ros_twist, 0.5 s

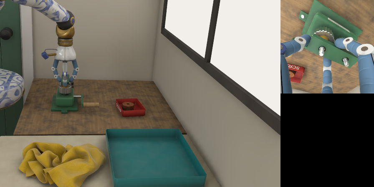R 401 16 115, 1 0 -100, -1 100 0, 45, tips 0 -42 146, 22 13 147, -21 12 147. Base. Camera 444 -1360 586, 19 92 -35, 98 -17 8

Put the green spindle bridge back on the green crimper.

twist: {linear: {x: 0.000, y: 0.000, z: -0.003}, angular: {x: 0.00, y: 0.00, z: 0.00}}
gripper: {position: 0.053}
thumb: {thumb_x: 0.000, thumb_y: -0.024, thumb_z: 0.003}
index: {index_x: 0.040, index_y: 0.016, index_z: 0.013}
middle: {middle_x: -0.039, middle_y: 0.017, middle_z: 0.013}
cmd_vel: {linear: {x: 0.000, y: 0.000}, angular: {z: 0.000}}
